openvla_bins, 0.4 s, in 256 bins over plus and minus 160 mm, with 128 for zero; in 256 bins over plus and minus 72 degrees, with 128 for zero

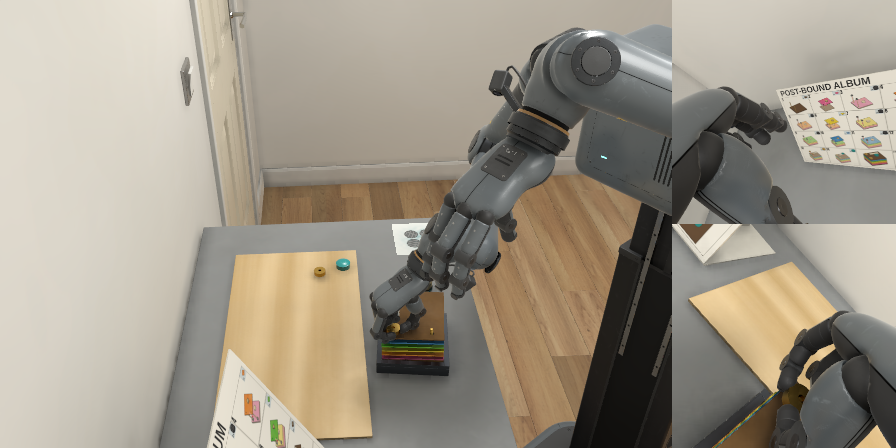R 109 207 1307, 4 82 57, -95 21 -23, 3, tips 15 31 105, 25 57 106, 6 45 64, -14 43 57. L 155 31 800, 2 82 58, 79 -37 49, 96, tips 17 13 122, 29 -106 123, 6 -107 125, -18 -107 121. Base. Camera 1858, -3 -82 -58

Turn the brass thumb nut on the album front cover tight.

128 126 126 128 128 128 0 124 114 134 129 138 134 128 128 128 128 128 128 128 128 128 128 128 128 255 128 128 128 128 128 128 128 128 128 128 128 128 128 128 128
